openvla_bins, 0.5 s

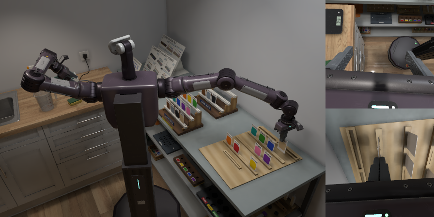R 662 170 1474, 5 82 56, -91 27 -30, 0. L -558 -182 1729, 63 48 62, 37 51 -77, 110. Base. Camera 1162, -5 -82 -57

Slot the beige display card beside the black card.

98 72 153 128 125 129 0 128 128 128 128 128 128 255 128 128 128
